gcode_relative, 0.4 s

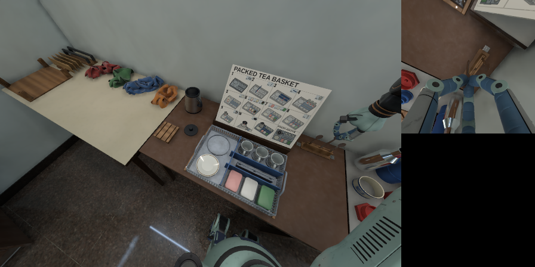R 576 -137 212, -1 -1 -100, 100 2 -1, 0, tips 0 -9 146, 6 5 145, -6 5 145. Base. Head 28 58. Camera 34 243 698, 47 25 -85, 48 -88 0

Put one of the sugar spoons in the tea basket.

G91 G1 X-78.1 Y50.7 Z1.8 A0.3 B-0.2 C0.0 S5.7
M100 (index) 1.0 -0.2 1.0
M100 (middle) -1.1 -0.3 0.0
